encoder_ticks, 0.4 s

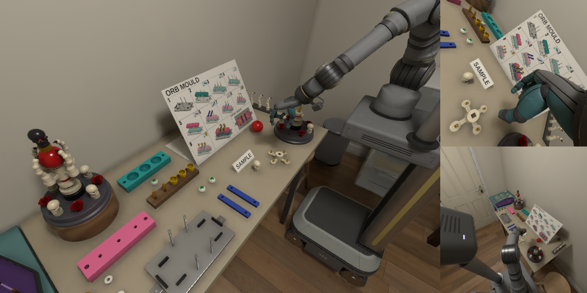R joints -80 26 -21 107 -38 27 75, 342 394 956, 0 -1 -100, 95 32 0, 25, tips 12 13 104, 13 65 105, 5 36 62. Torso joints 579. Base. Camera 83 1041 1400, 49 -59 -64, -77 -64 0
1139,2343,1808,3262,1620,2352,2903,25,12,13,104,13,65,105,5,36,62,579,0,0,2048

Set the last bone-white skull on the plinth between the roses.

1459,2485,2121,3110,1688,2198,2428,25,12,13,104,13,65,105,5,36,62,579,0,0,2048
